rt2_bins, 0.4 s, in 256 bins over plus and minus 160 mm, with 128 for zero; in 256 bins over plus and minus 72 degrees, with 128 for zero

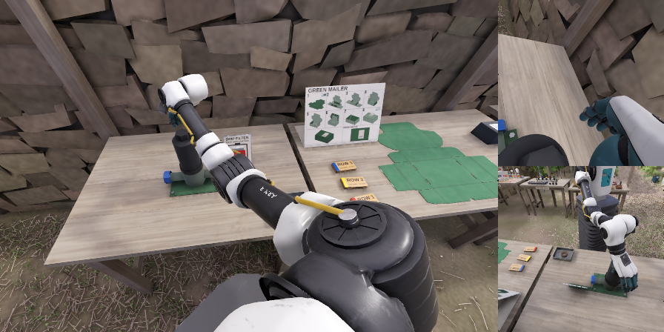R 680 -334 251, 1 -1 -100, 100 7 1, 76, tips 6 8 125, 21 98 125, 4 99 125, -13 99 122, -28 97 106. Head -45 47. Camera 54 -63 737, 47 -48 -74, -71 -70 0

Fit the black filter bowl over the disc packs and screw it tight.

0 91 153 126 128 128 147 1 132 122 127 128 128 128 128 128 128 128 128 128 128 128 128 128 128
